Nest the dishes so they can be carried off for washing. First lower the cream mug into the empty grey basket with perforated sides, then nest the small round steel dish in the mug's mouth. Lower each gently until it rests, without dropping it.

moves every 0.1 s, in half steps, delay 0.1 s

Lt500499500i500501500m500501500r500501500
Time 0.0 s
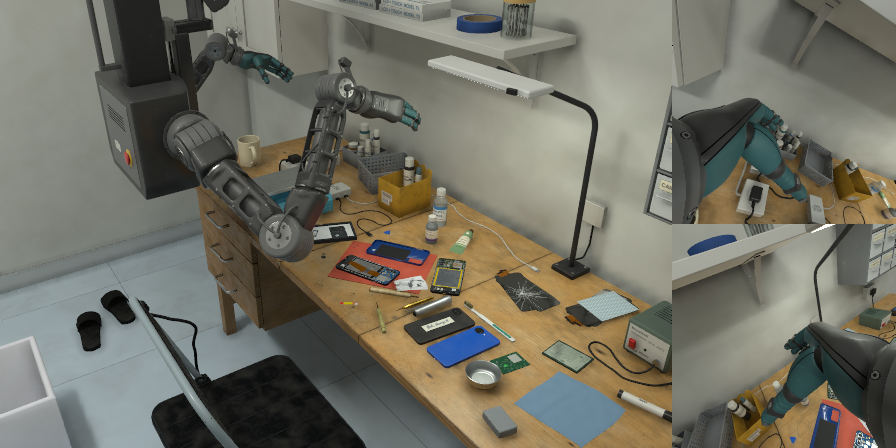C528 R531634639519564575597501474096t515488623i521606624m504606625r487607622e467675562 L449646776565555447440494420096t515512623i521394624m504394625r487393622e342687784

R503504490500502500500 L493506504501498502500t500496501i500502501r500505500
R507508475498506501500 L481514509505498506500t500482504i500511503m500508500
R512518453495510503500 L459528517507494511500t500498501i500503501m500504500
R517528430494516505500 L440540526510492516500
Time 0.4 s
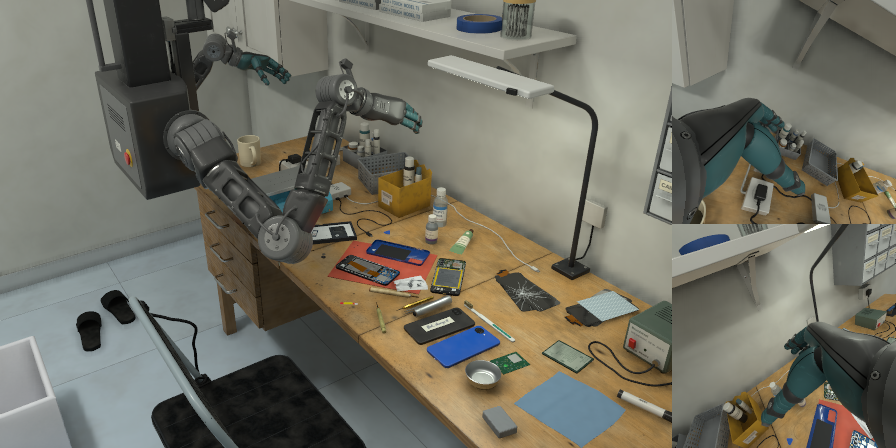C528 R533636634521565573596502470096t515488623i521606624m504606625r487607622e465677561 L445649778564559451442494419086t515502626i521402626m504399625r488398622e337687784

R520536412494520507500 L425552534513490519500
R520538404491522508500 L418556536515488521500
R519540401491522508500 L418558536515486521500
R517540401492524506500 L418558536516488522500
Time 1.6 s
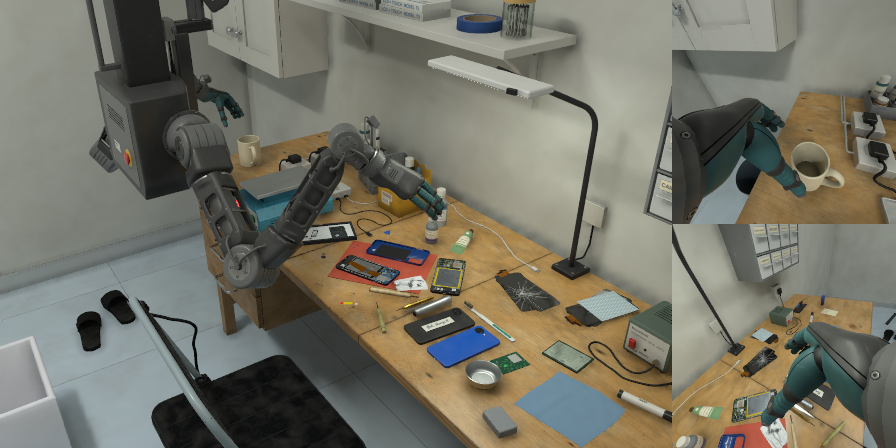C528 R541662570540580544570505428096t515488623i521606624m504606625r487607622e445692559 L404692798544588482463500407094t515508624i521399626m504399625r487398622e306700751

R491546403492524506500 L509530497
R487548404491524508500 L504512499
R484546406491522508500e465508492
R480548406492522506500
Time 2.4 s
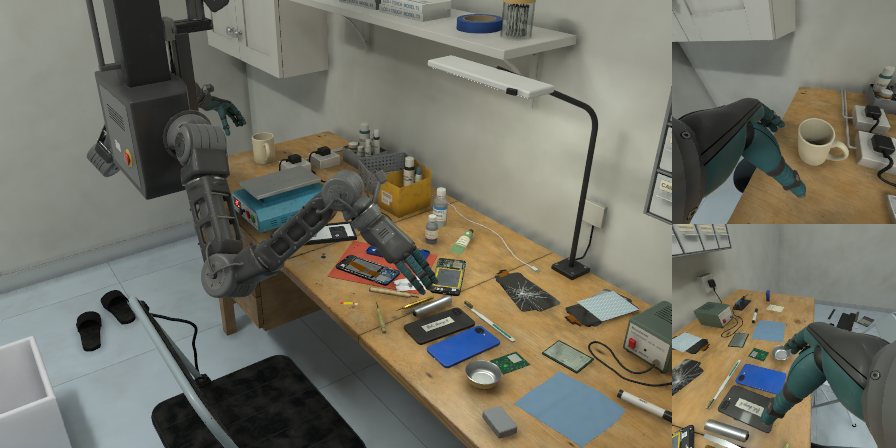C528 R533681531543588522544501410096t515488623i521606624m504606625r487607622e433697558 L406695798544588482463500407094t515508624i521399626m504399625r487398622e305701749

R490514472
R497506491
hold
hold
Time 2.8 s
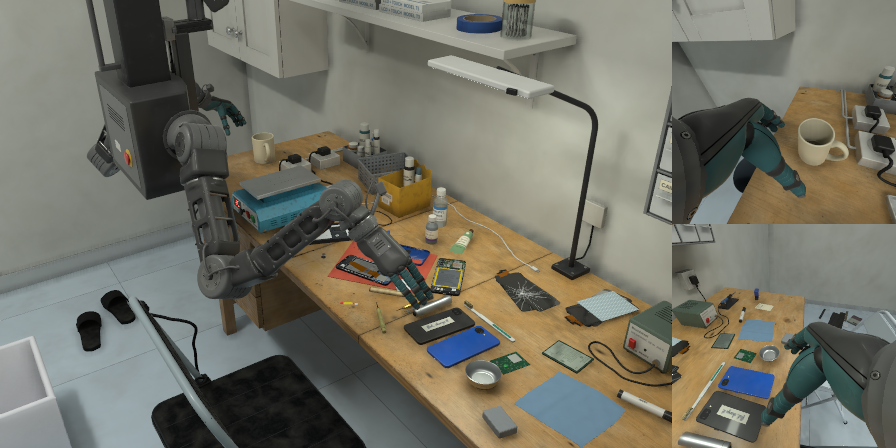C528 R532683528543588520541501409096t515488623i521606624m504606625r487607622e432697558 L406695798544588482463500407094t515508624i521399626m504399625r487398622e305701749

L504500501
L516502503
L531506507
L552510515
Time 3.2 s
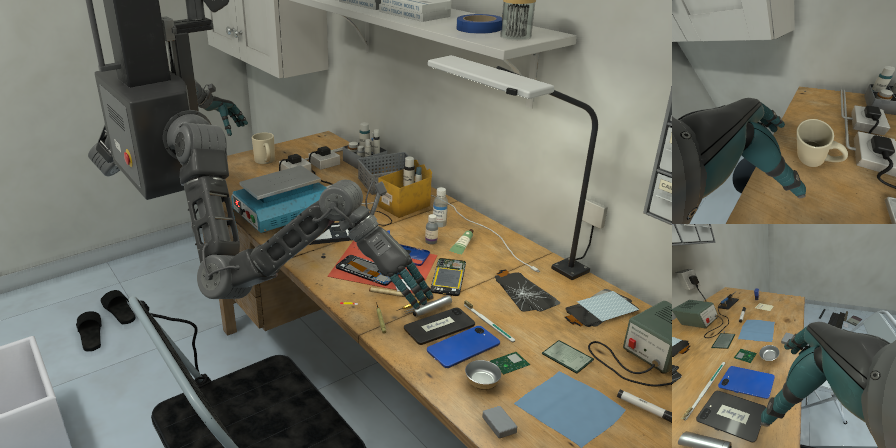C528 R532683528543588519541500409096t515488623i521606624m504606625r487607622e432697558 L409696798544588482462500407094t515508624i521399626m504399625r487398622e307701751

L569514521
L576520518
L571526513
L553538503
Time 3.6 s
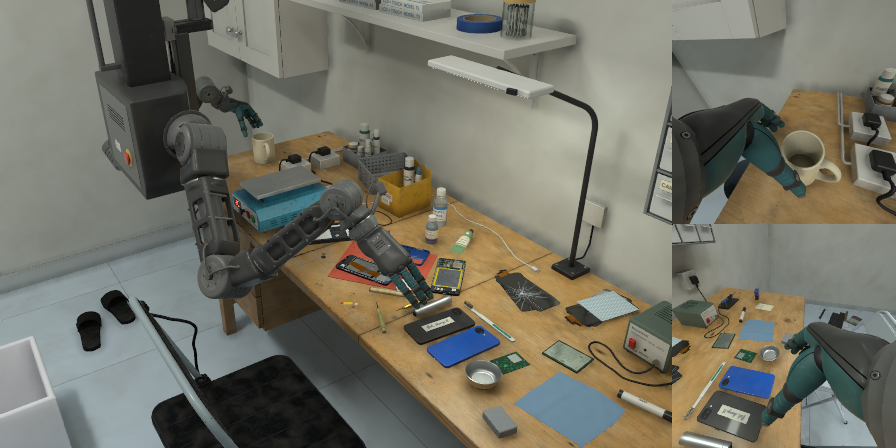C528 R532683528543588519541500409096t515488623i521606624m504606625r487607622e432697558 L424700802544588482462500407094t515508624i521399626m504399625r487398622e316700761

L535544494500500500500e513504504
L521540492e505504497
L514530494e504506495
R500500500 L507516498500500500500e504506495
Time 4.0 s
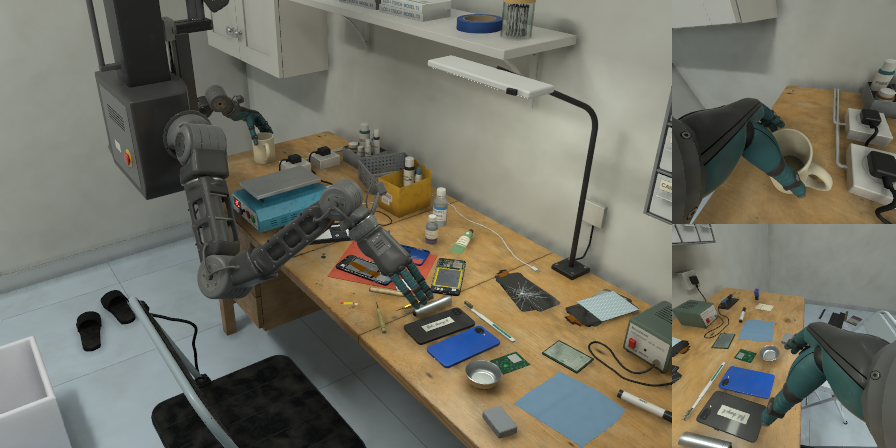C528 R532683528543588519541500409096t515488623i521606624m504606625r487607622e432697558 L429708801544588482462500407094t515508624i521399626m504399625r487398622e319702761

L502506499
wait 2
Li500504500m500505500r500505500
hold
Li500504500m500505500r500505500
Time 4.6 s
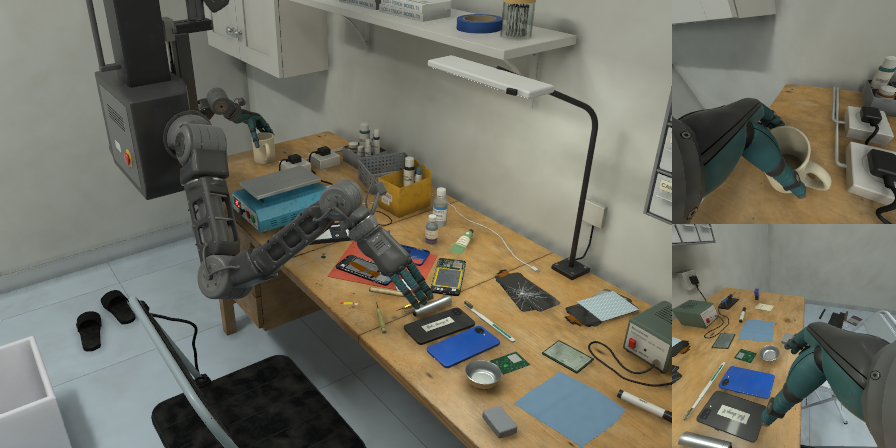C528 R532683528543588520541500409096t515488623i521606624m504606625r487607622e432697558 L430709801544588482462500407091t515508624i521402626m504401625r488401622e319702761

Li500503500m500505500r500505500
Li500504500m500505500r500505500
Lm500505500r500505500
Li500503500m500505500r500505500
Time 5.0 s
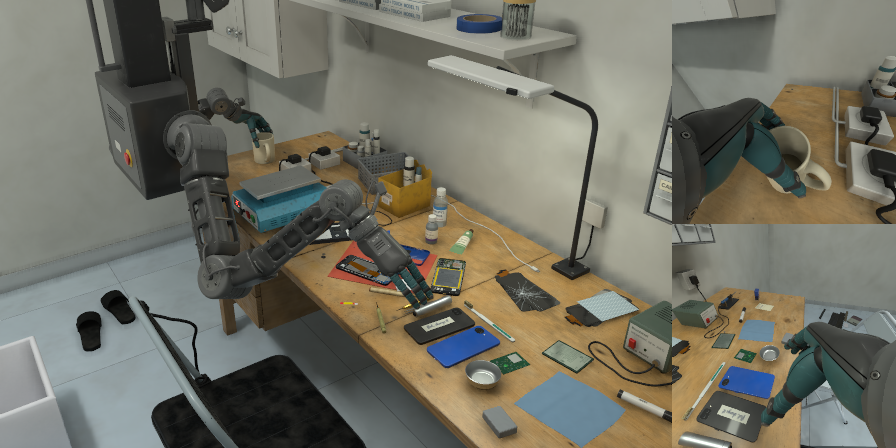C528 R532683528543588520541500409096t515488623i521606624m504606625r487607622e432697558 L430709801544588482462500407086t515508624i521406626m504407625r488407622e319702761

Li500503500m500505500r500505500
Li500503500m500501500r500505500
Li500503500r500505500
Li500503500m500499500r500505500
Li500503500r500505500
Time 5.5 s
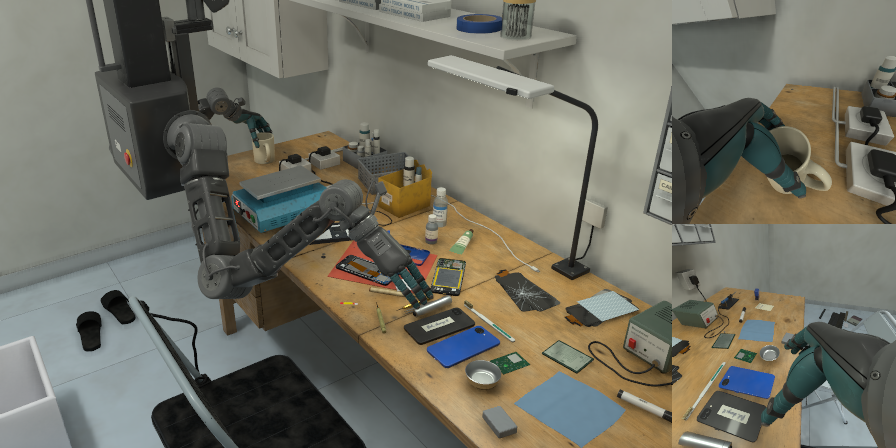C528 R532683528543588520541500409096t515488623i521606624m504606625r487607622e432697558 L430709801544588482462500407082t515508624i521411626m504410625r488415621e319702761

Lt500494502i500502500m500502500r500499500
Lt500479503i500509500m500506499r500499500
Lt501465502i500516499m500510499
Lt501463501i499520499m500511499r500504500
L499498502t500467499i499522498m500514498r500507500
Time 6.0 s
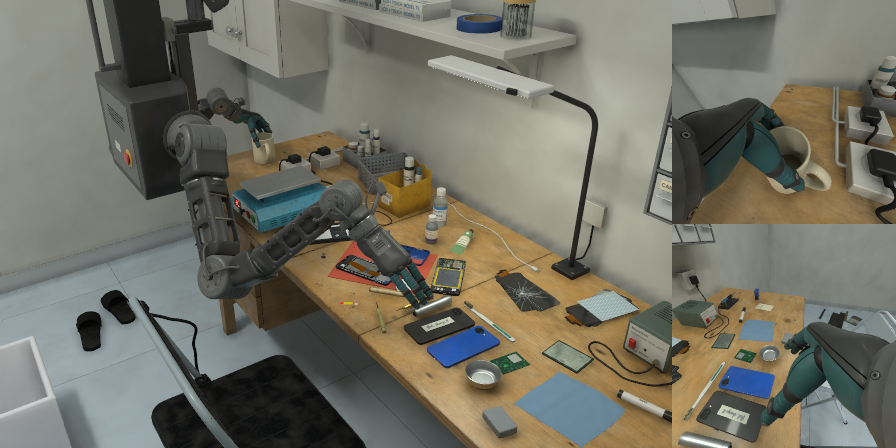C528 R532683528543588519541500409096t515488623i521606624m504606625r487607622e432697558 L430709800544588482462500407072t516499626i521412626m504411625r487415622e319702761

L499484502i499523498m500515498
L500466500r501507499
L504446495
L509434490
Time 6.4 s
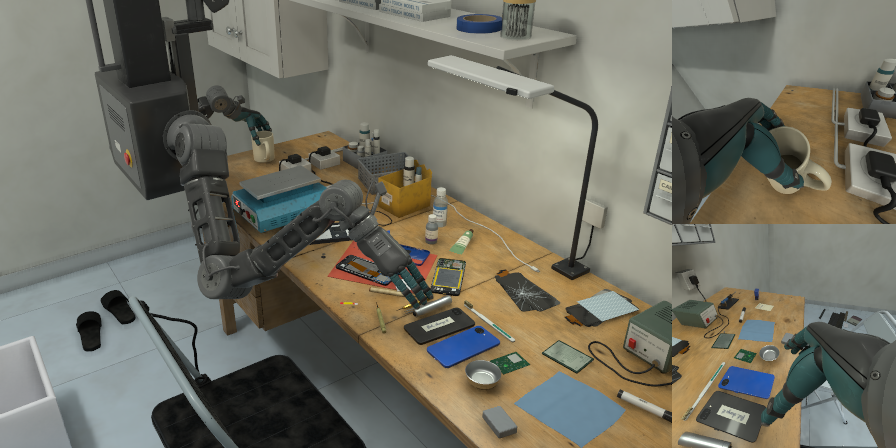C528 R532683528543588519541500409096t515488623i521606624m504606625r487607622e432697558 L430705800543588482462500407071t516499626i521414626m503412625r487417622e320701764

L520428475500506500500
L531428459500512500500
L544430444500516500500
L553432434500516500500
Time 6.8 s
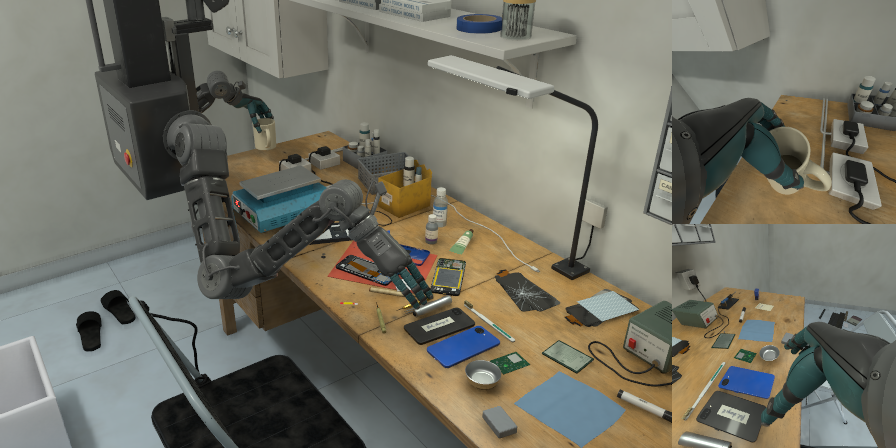C528 R532683528543588519541500409096t515488623i521606624m504606625r487607622e432697558 L434690794542588480457500410071t515499626i521414626m503413625r487417621e329698772

L563438429500516500500
L573448432500518500500
L582458437498518499500
L589466439498518499500
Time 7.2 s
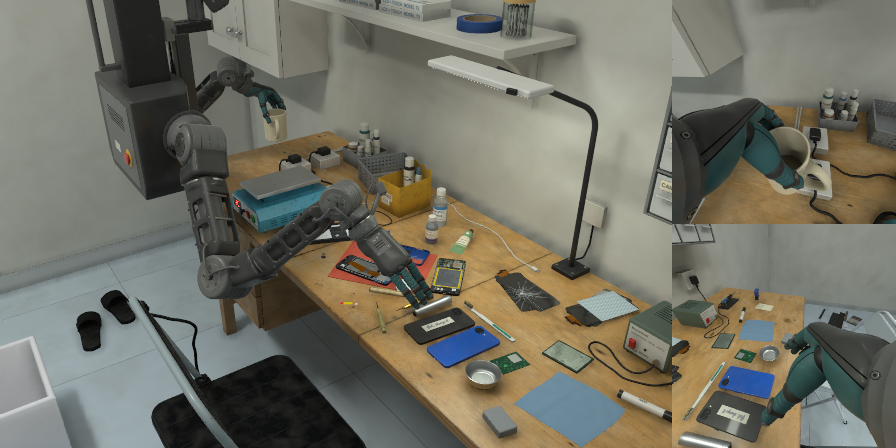C528 R532683528543588519541500409096t515488623i521606624m504606625r487607622e432697558 L448679779539589475446500416071t515499626i521414626m503413625r487417621e349694779

L594474443501518498500
L598482446501518498500
L599488448498516499500
L600490451498516499500
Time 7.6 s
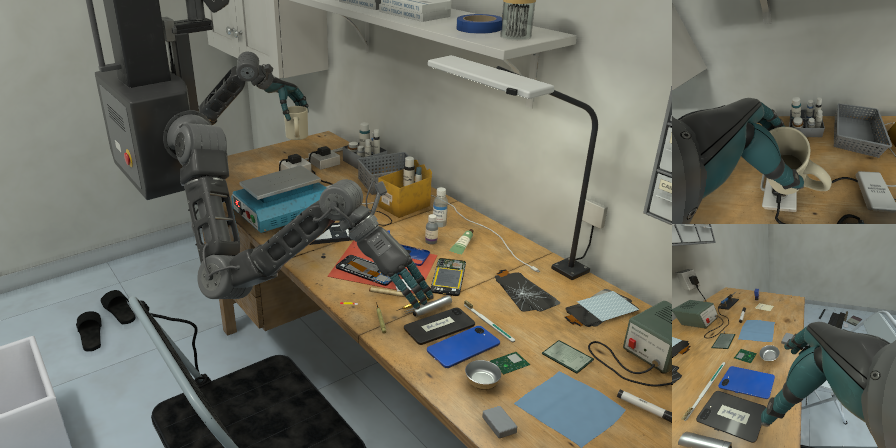C528 R532683528543588519541500409096t515488623i521606624m504606625r487607622e432697558 L468674767536588470436500423071t515499626i521414626m503413625r487417621e371691778

L603494456501518498500
L604498458501518498500
L605502463500516500500t499469499m501513498r501504500
L608506468500516500500
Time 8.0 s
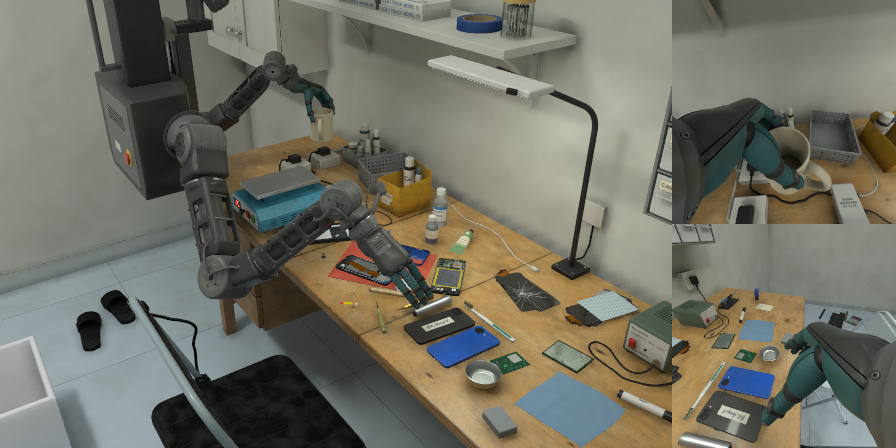C528 R532683528543588519541500409096t515488623i521606624m504606625r487607622e432697558 L490674757531589466427500432071t515499626i521414626m503413625r487417621e389687772

L609510472499516498500
L609512476499518498500m501513498r501506499e565462469
L610516481501518498500e560446480
L610520487501516498500e561440477
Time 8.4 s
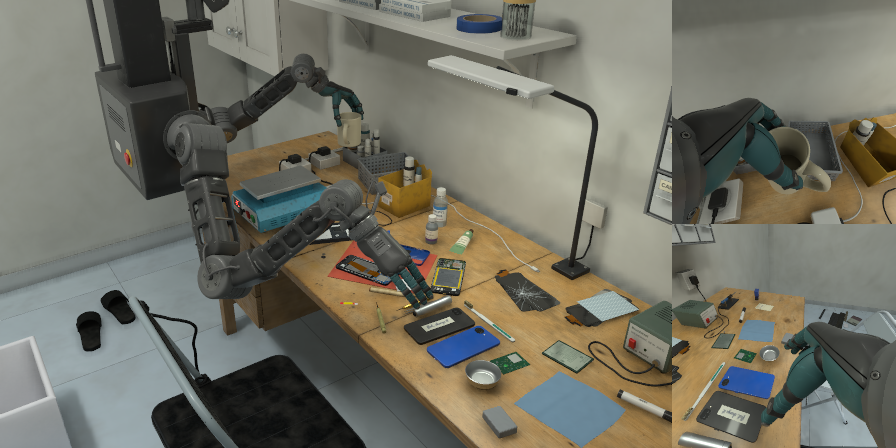C528 R532683528543588519541500409096t515488623i521606624m504606625r487607622e432697558 L513676750527589462418500442071t514500625i522414626m504413625r487417622e403678766

L606522494499514498500
L595522497498514499500
L573520499498512499500
L548514502
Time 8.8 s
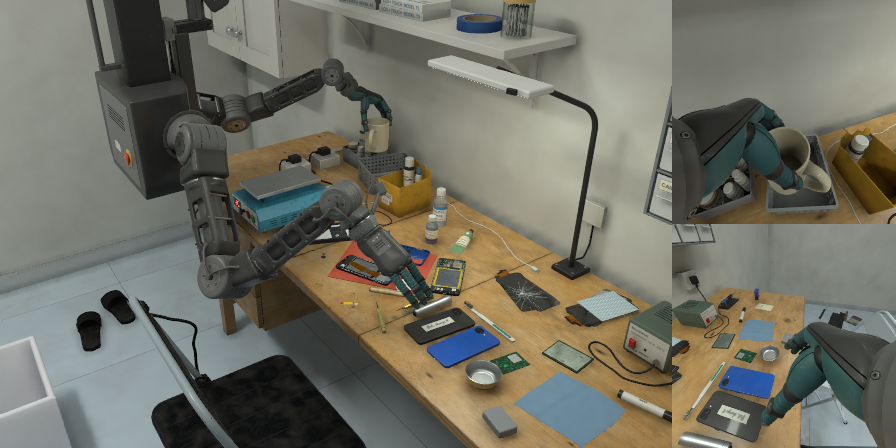C528 R532683528543588519541500409096t515488623i521606624m504606625r487607622e432697558 L534681748522589459412499452071t514500625i522414626m504413625r487417621e416666757

L524508505501502498500t502468499i498521497r500505500
L507502504
hold
Lr501503500
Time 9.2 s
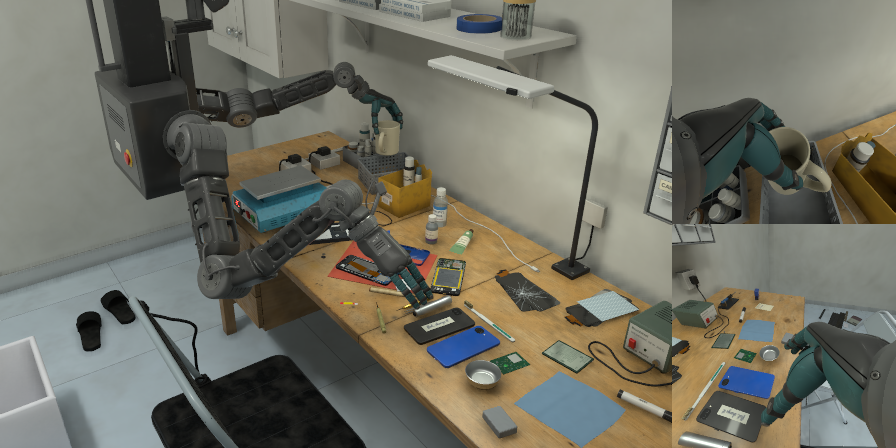C528 R532683528543588519541500409096t515488623i521606624m504606625r487607622e432697558 L538682749522588459411500453071t515500625i521415626m504413625r487418622e418664755

hold
hold
L500512500
L500530500
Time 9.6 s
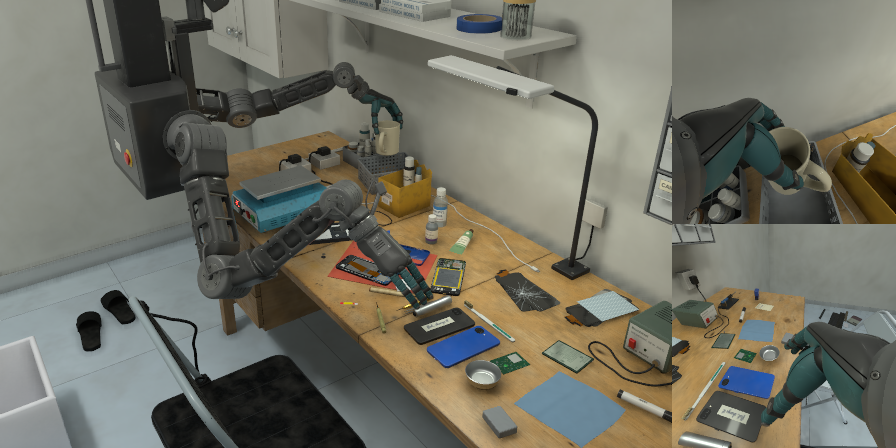C528 R532683528543588520541500409096t515488623i521606624m504606625r487607622e432697558 L538683749522588459412500453071t515500625i521414626m504413625r487417622e418664755

L500548500498500499500
L500558500
L499564502
L500562500
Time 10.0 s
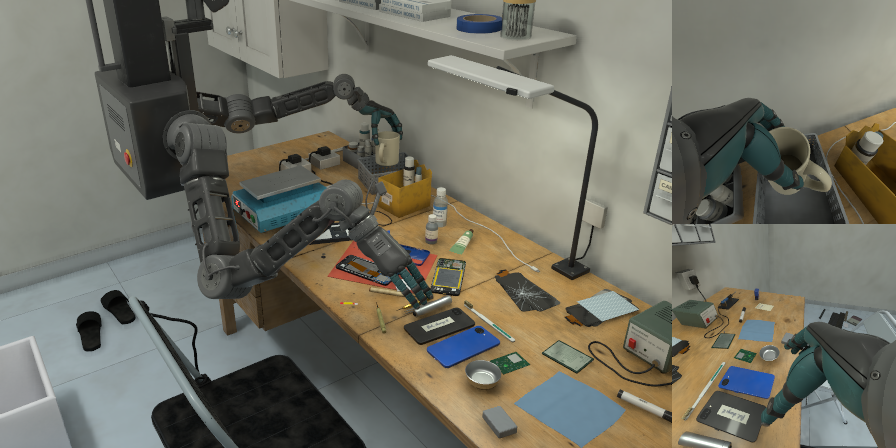C528 R532683528543588520541500409096t515488623i521606624m504606625r487607622e432697558 L538695749522588458412500453071t515500625i521414626m504413625r487417622e416670754

L500554500
L500546500
L501532502
L499524502
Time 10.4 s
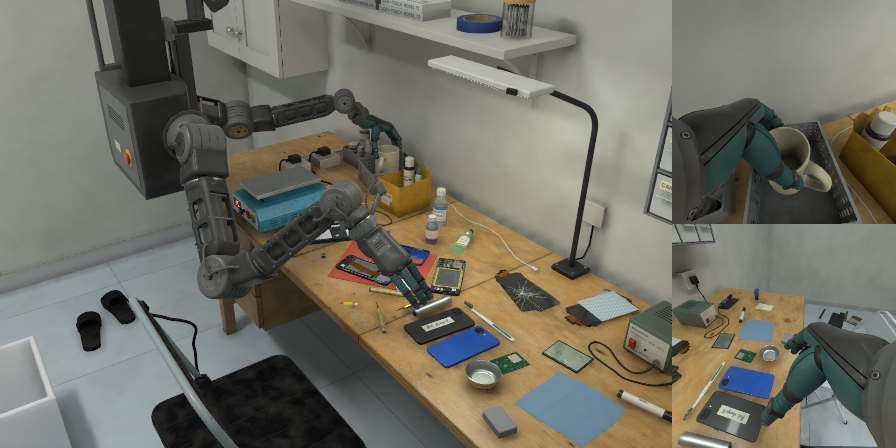C528 R532683528543588519541500409096t515488623i521606624m504606625r487607622e432697558 L538705749522588458412500453071t515500625i521414626m504413625r487417622e415673752

L500516500
L500514500
L502508501
hold
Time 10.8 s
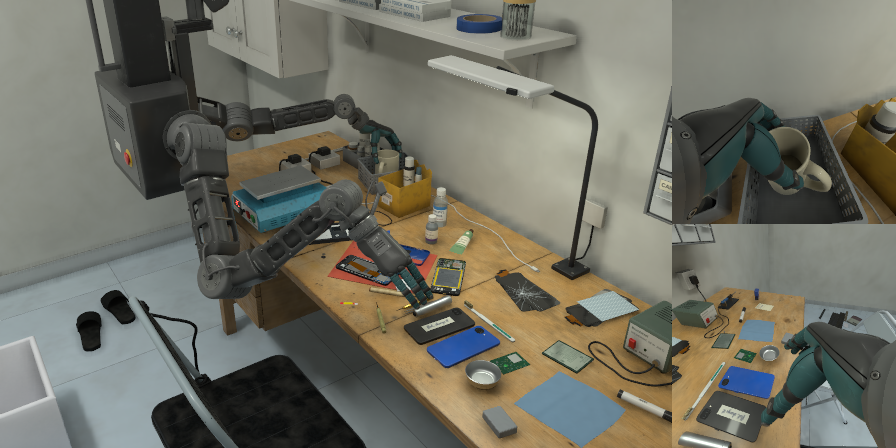C528 R532683528543588519541500409096t515488623i521606624m504606625r487607622e432697558 L538708748523588458412500453071t516500625i521415626m504413625r487418622e415674752

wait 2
Rm500499500 Lt499469500i499520498
Ri498500500m500485500r500492501
Ri496500500m500453485r500462496
Ri495500500m501446465r502438471
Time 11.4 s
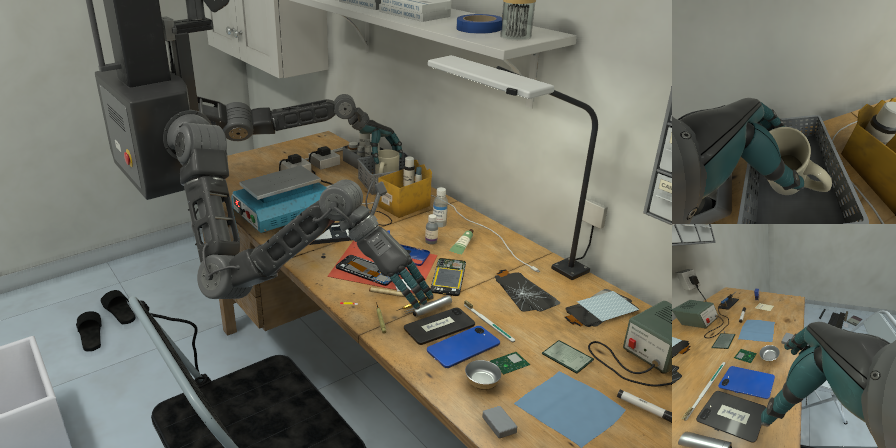C528 R532683528543588520541500409096t515488623i520606624m504595625r487600622e432697558 L538708749522588458412500453071t516500625i521415626m504413625r487418622e415674752

Rm502461454r502449450
Ri498500500m502484466r503475455
Rr501496475
hold
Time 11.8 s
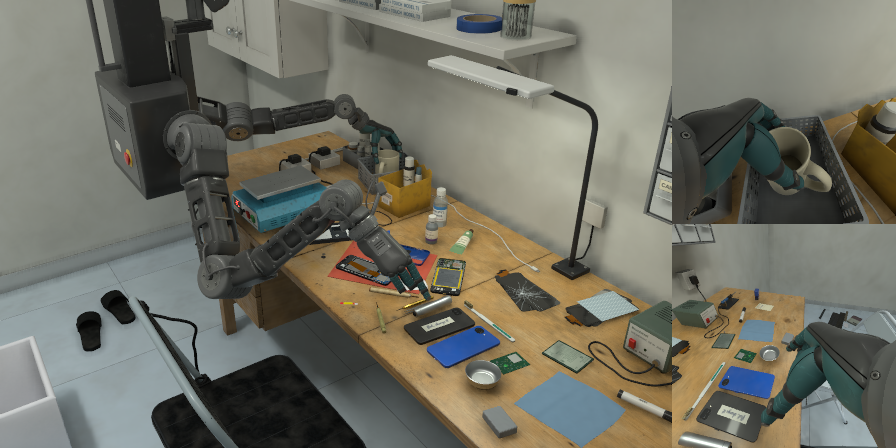C528 R532683528543588520541500409072t515488623i516605624m506544577r490540572e432697558 L538708749522588458412500453071t516500625i521415626m504413625r487418622e415674752

Rr500501496
Rt500505501i500496501m500500499 Lt499484501i499510499m501506499r500501500
Lt501500500i500501500m500501500r500501500
Rt500507501i500494501 Lt500502500i500498500m500498500r500498500
Rt500507502i500493502r500500499 Lt500503500i500496500m500496500r500495500
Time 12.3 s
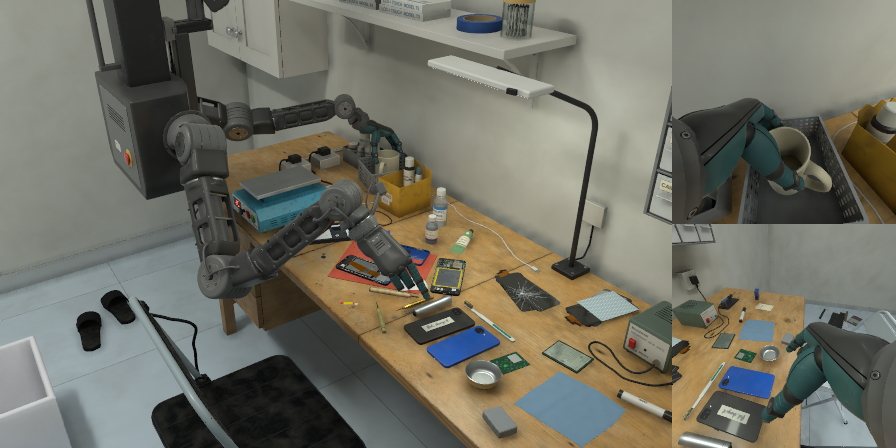C528 R532683528543588520541500409065t515493624i515601625m506544574r490540566e432697558 L538708749522588458412500453074t516503625i521414626m504413625r487418622e415674752

Rt500501500i500498500r500499500 Lt499505499i500490500m500488500r500487500
Rt500500499 Lt499505499i500488500r500486500
Rt500499499 Lt498505499i500492500m500494500r500489500
hold
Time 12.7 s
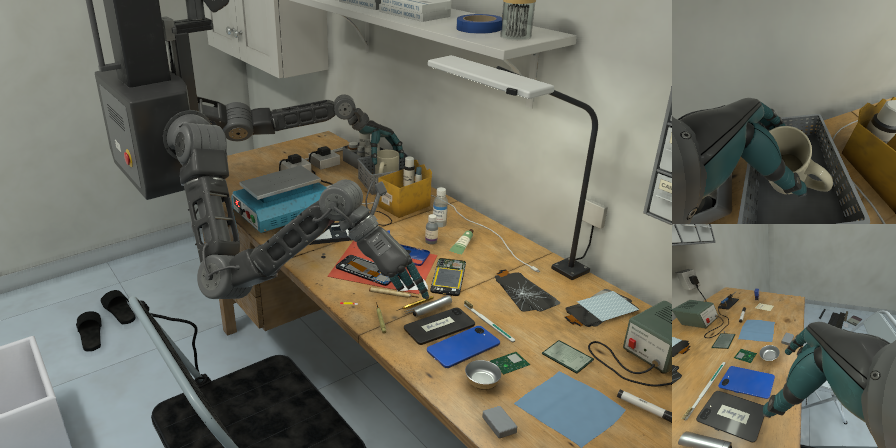C528 R532683528543588520541500409060t515496624i515598625m506544574r490540566e432697558 L538709749522588458412500453093t516509624i521402626m504401625r487404622e415674752

R502502492r500501500 L498492501
R508506481501502498500 L496478507t500499500
R517512463e504492493 L491460516t500497501
R525518443501502496500e509488490 L487444521t500495501
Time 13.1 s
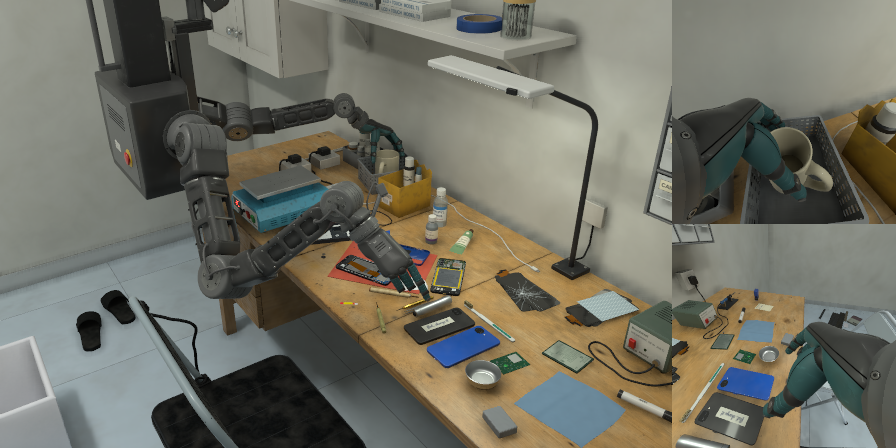C528 R533684525543588519540500408060t515496624i515598625m506544574r490540566e432696557 L537706750522588458412500453094t515510623i521401626m504401625r487400622e415673753

R534526427502504494500e516484490 L481434521500498500500t500495501
R539532420502504494500 L475428520500492500500
R544538423500504494500 L465420519500486500500e478496537
R546546430499504496500 L455414518500482500500e473496542
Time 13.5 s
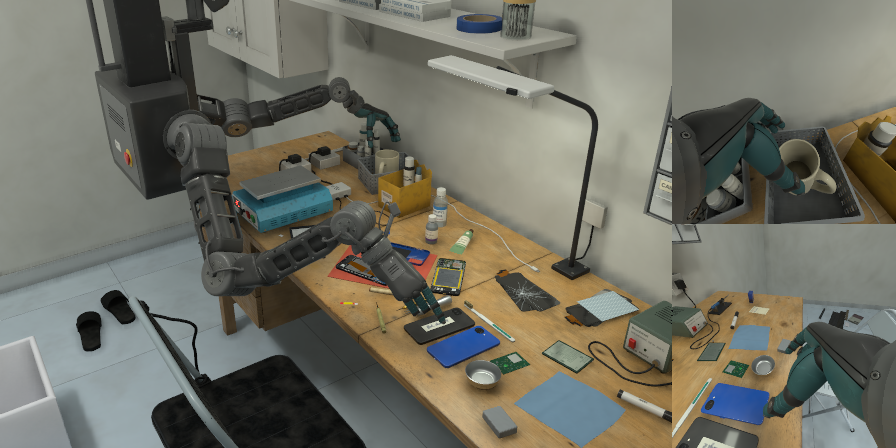C528 R541689510546586520539501408060t515496624i515598625m506544574r490541566e437693555 L533691754524588459414500450089t515505625i521401626m504401625r487400622e411672760

R546554449 L438420519500480500500
R545560468499502498500 L422434525499478502500
R536556486 L408454527499478502500
R526542497 L402466529500478500500
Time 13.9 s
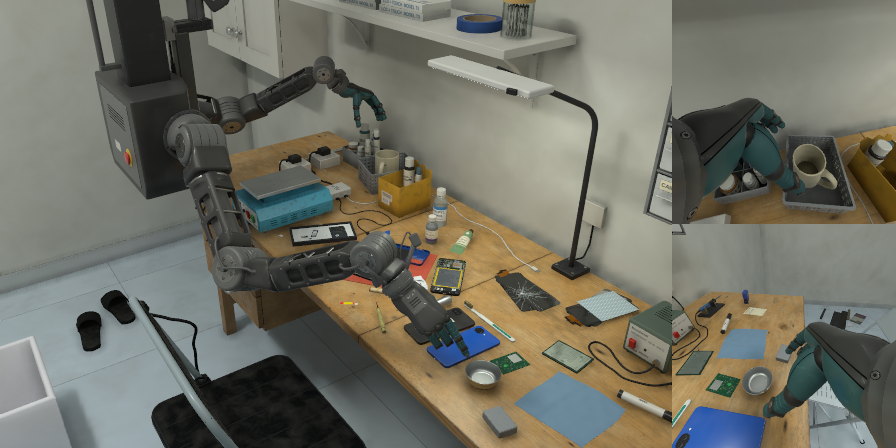C528 R550701500548585519537500407060t515496624i515598625m506544574r490541566e442690555 L519676759530588463422500437089t515505625i521401626m504401625r487400622e402675769

R516526503 L397478530499478502500
L397482530499478502500
L397488530499478502500
L395492531499478502500
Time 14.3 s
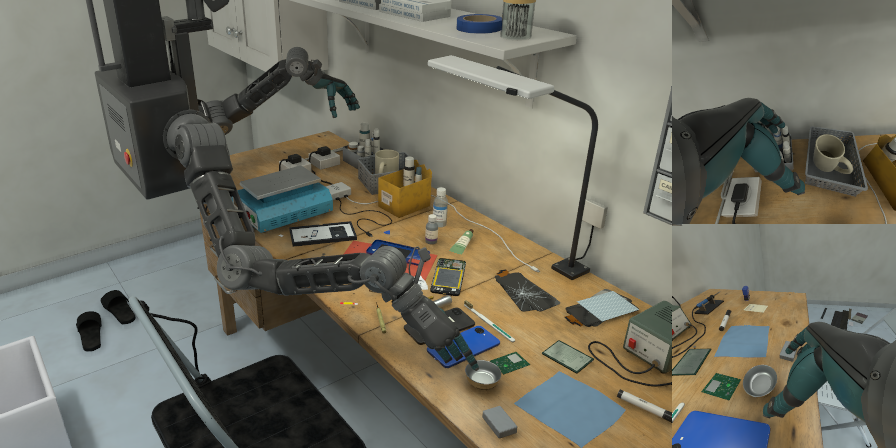C528 R553705500549585519537499407060t515496624i515598625m506544574r490541566e444690556 L498670765536588469434501425089t515505625i521401626m504401625r487400622e388681777

L395494531499478502500
L395494531499478502500e424512530
L395494529499478502500
L397496532499478502500
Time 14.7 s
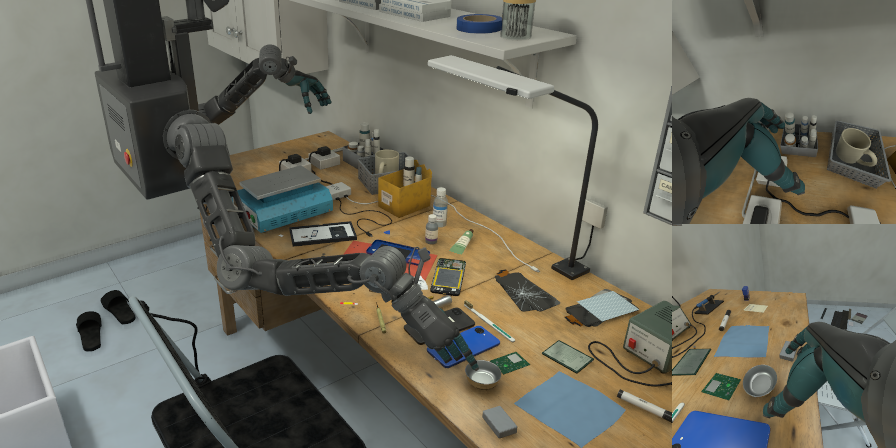C528 R553705500549585519537499407060t515496624i515598625m506544574r490541566e444690556 L476669772541588475447500415089t515505625i521401626m504401625r487400622e372684783

L397496532499478502500
L395496529499478502500
L398496528499480502500
L403498530499480502500e409484519
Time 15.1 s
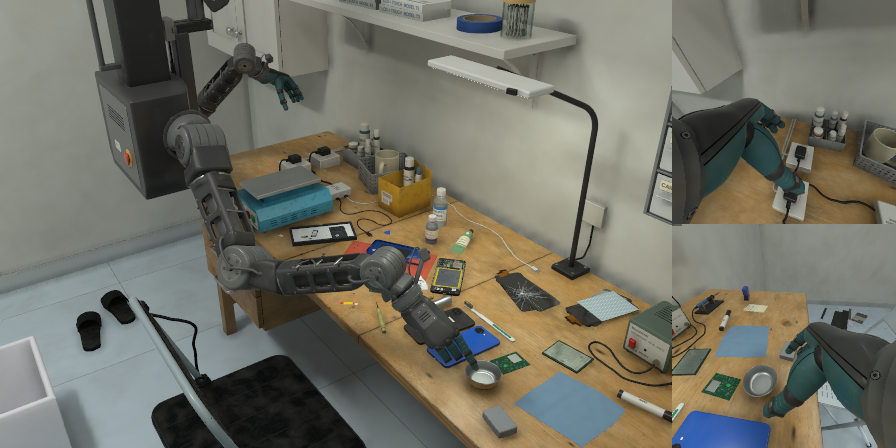C528 R553705500549585519537499407060t515496624i515598625m506544574r490541566e444690556 L456668778544588481460500408089t515505625i521401626m504401625r487400622e360685785

L421498527499484502500e405460526
L444498519500488500500e420452524
L468498509500492500500e449464516
hold
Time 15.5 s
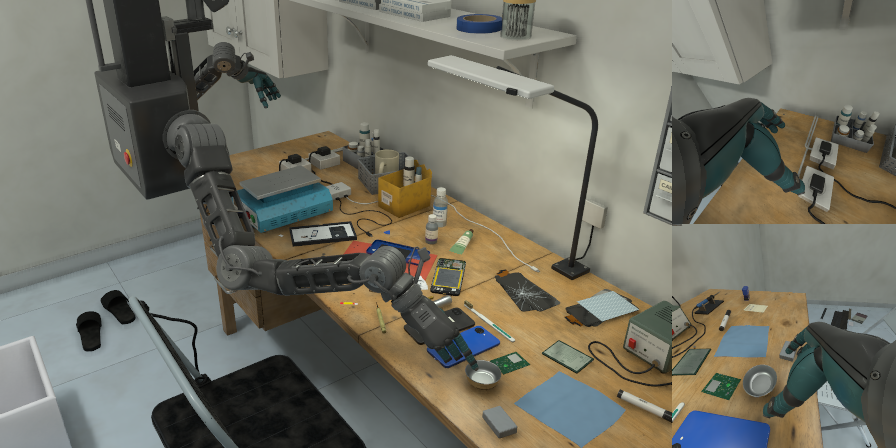C528 R553706500549585519537499407060t515496624i515598625m506544574r490541566e444690556 L439667783545588487472500404089t515505625i521401626m504401625r487400622e339678790

hold
L502500501
hold
hold
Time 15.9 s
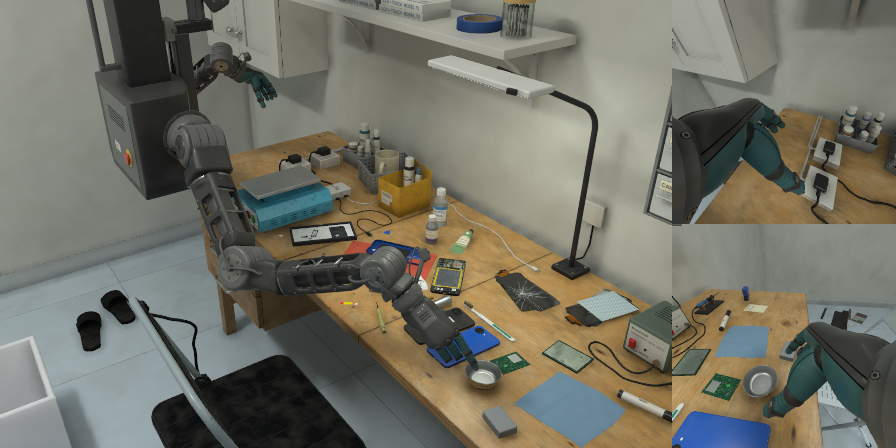C528 R553705500549585519537499407060t515496624i515598625m506544574r490541566e444690556 L438667783545588487473500404089t515505625i521401626m504401625r487400622e339677790

R511508497502500501500
R526516495
R538530499
R541544504
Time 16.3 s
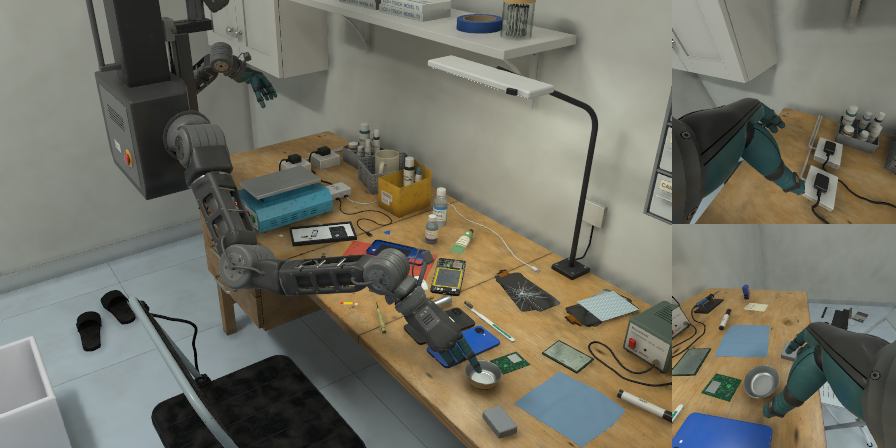C528 R557708499548585520537500407060t515496624i515598625m506544574r490541566e447688556 L438667783545588487473500404089t515505625i521401626m504401625r487400622e339677790

R535550508
R528546511
R521536508
R515526506
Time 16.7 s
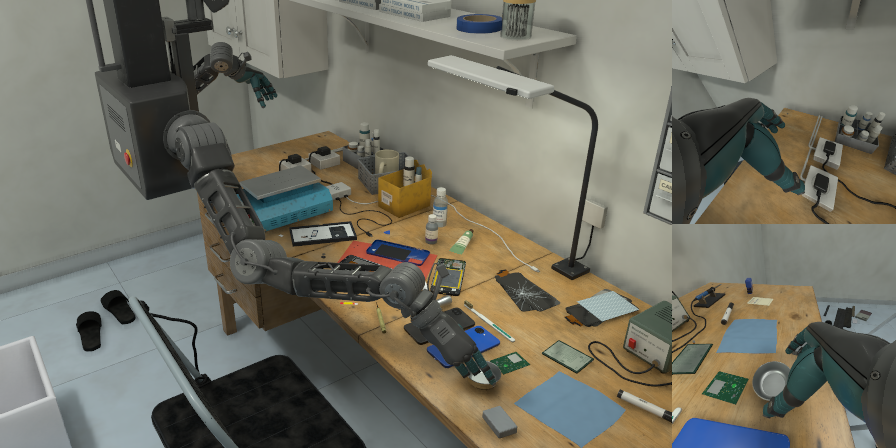C528 R564718501548585520537501407060t515496624i515598625m506544574r490541566e452688559 L438667783545588487473500404089t515505625i521401626m504401625r487400622e339677790

R508514502
hold
hold
hold
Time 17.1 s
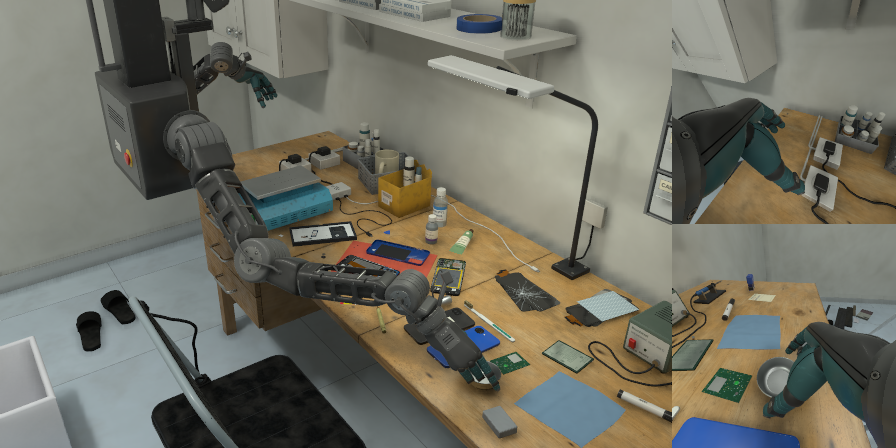C528 R565720501548585520537500407060t515496624i515598625m506544574r490541566e453687559 L438667783545588487473500404089t515505625i521401626m504401625r487400622e339677790

Rt500506500i500493500
hold
Rt500506500i500494500
Rt499506500i499494500
Rt499506500i499494500
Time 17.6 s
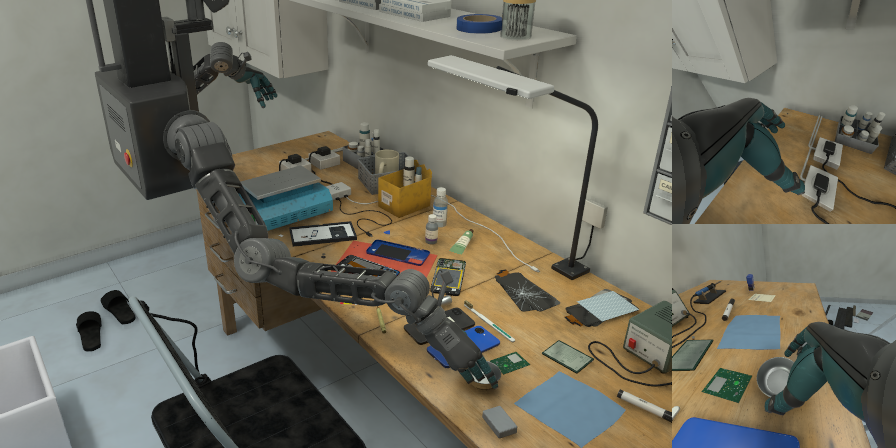C528 R565720502548585520537500407050t515502624i515591625m506544574r490541566e453688559 L438667783545588487473500404089t515505625i521401626m504401625r487400622e339677790

Rt500505500i500494500
Rt500505500i500494500
Rt500505500i500494500r500500499
Rt500507500i501493500m500500498r500500498
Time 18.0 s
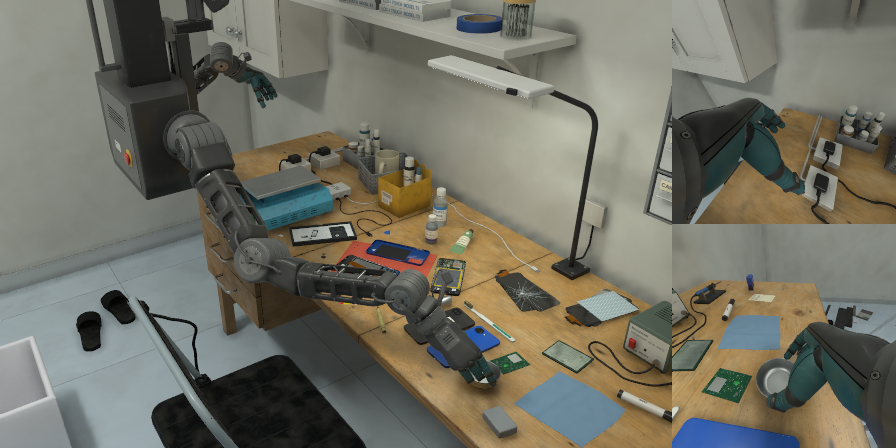C528 R565720501549585520537500407041t515508624i515584625m506544574r490541566e453687559 L438667783545588487473500404089t515505625i521401626m504401625r487400622e339677790

Rt500508500i501492500m500500497r500500497
Rt500508500i501491500m500500497
Rt500509499i500491499m500500497r500500498
Rt500510499i500491499r500500498
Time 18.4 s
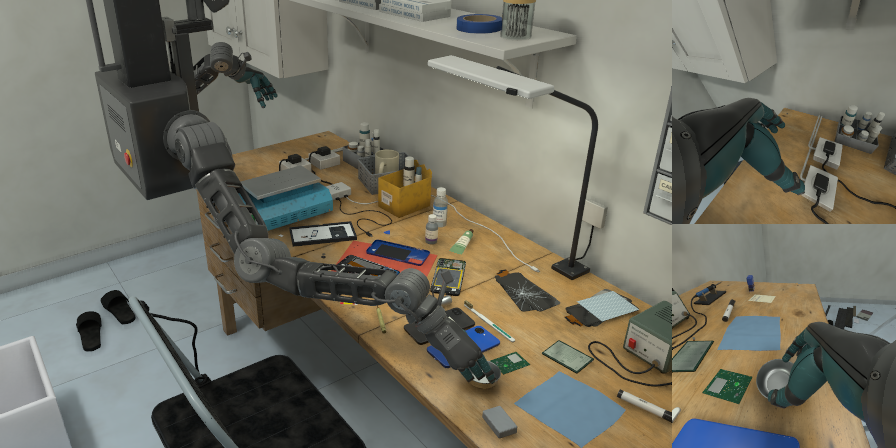C528 R565720501549585520537500407034t516513624i516579625m506544570r490541563e453687559 L438667783545588487473500404089t515505625i521401626m504401625r487400622e339677790

Rt500511499i500490499m500500498r500501498
R499496502t500512499i501489499m500500498r500501498
R499480502t500513499i501488499
R499460504t500514498i501486498r500500499e495490488
R498442512t501515498i501485498m500500499r500500499
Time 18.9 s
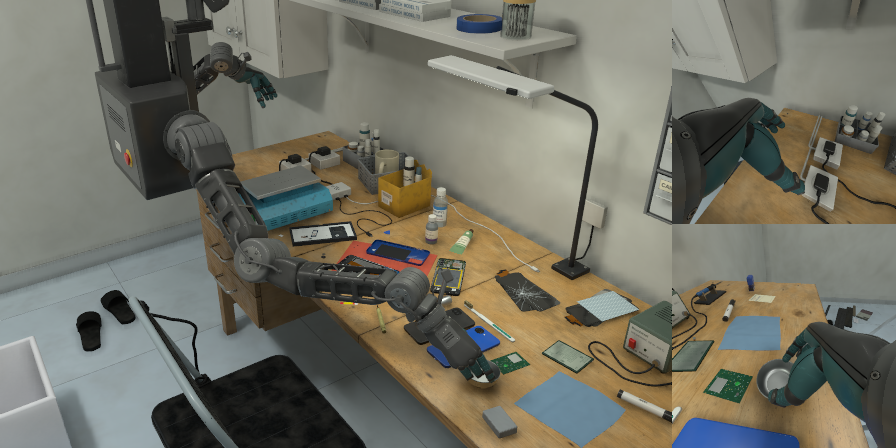C528 R565717502548585520537500407033t515513624i516579626m506544568r490542560e453687558 L438667783545588487473500404089t515505625i521401626m504401625r487400622e339677790

R495436530500496500500t500517498i501484498m500500498r500500499
R491436558500490500500t501518497i502483497r500500498
R485438577502488501500t501519497i502481496
R484436587502486501500
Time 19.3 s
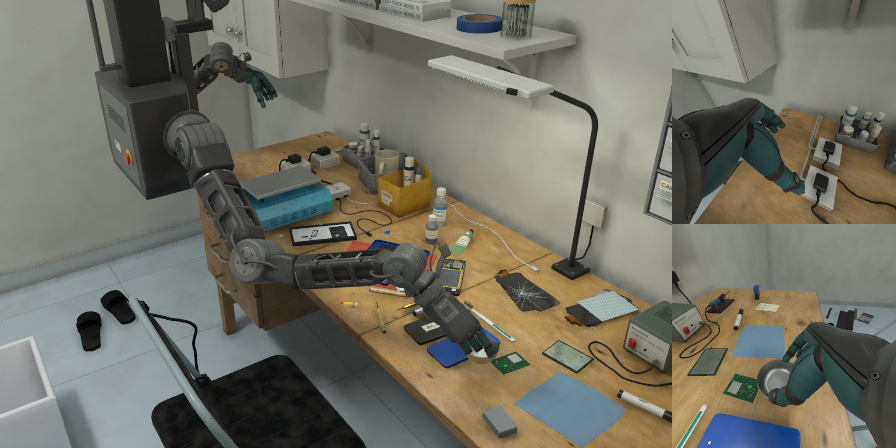C528 R564704511548585521541500409033t515513624i516579626m506544566r490542559e449689558 L438667783545588487473500404089t515505625i521401626m504401625r487400622e339677790

R484434587500486500500t501521497i502479496m500501499r500501499
R486434588500486500500t501523496i502478496m500501498
R486436590500486500500i502477495r500501499e492502498
R485440594502486501500t501525495i501476494
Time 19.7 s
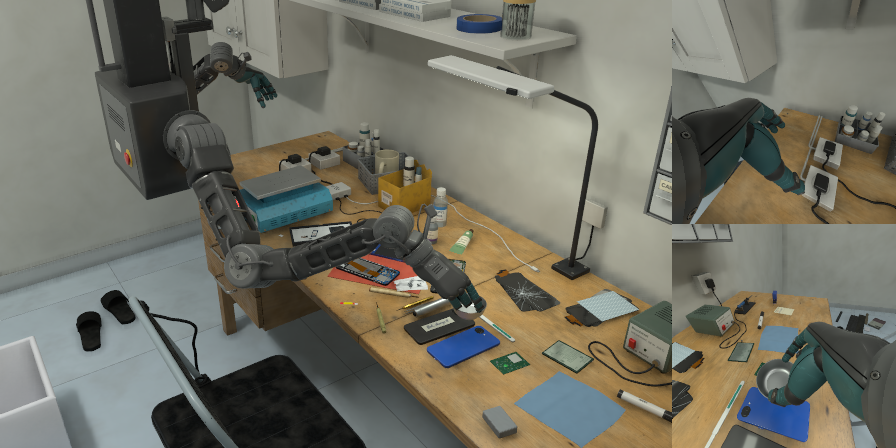C528 R560690529546585526549500413033t516513625i516579626m506545565r490542557e447691558 L438667783545588487473500404089t515505625i521401626m504401625r487400622e339677790

R484446595502486501500
R485452600502486501500
R484458604500486500500
R482462603500486500500t501526495i504475495m500500499r500500499e506498502
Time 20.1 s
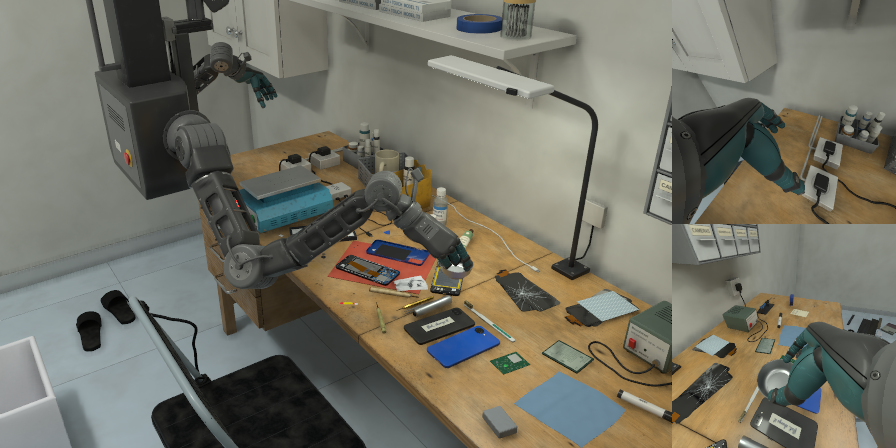C528 R557679550543585530557500418034t516513625i514578625m506545564r490543557e447692559 L438667783545588487473500404089t515505625i521401626m504401625r487400622e339677790

R482468603500486500500e506496500
R483472606500486500500e511496503
R482474607502486501500e515496506
R482478607502486501500e519494506
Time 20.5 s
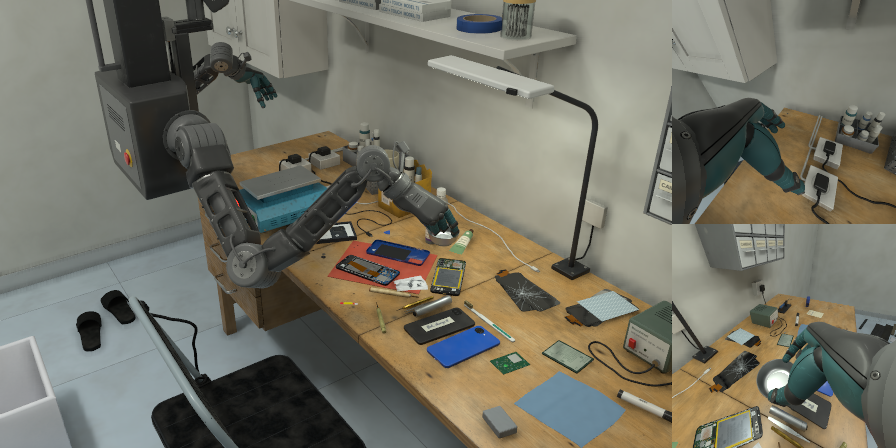C528 R553673573540585534565500424033t516513625i515578626m506545563r490543556e449691560 L438667783545588487473500404089t515505625i521401626m504401625r487400622e339677790

R482482607500486500500e521492506
R482484607500486500500e523490507
R482486607500486500500 L500500500
R482490607500486500500
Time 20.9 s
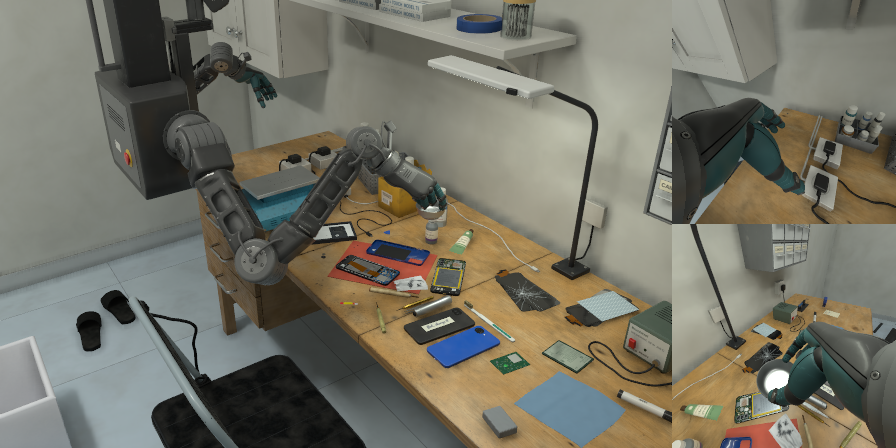C528 R549669596536585538572500431033t516513625i515578626m506545563r490543556e454689562 L438667783545588487473500404089t515505625i521401626m504401625r487400622e339677790

R482492609502486501500
R482492609502486501500
R482494609500486500500e539478516
R482496607500486500500
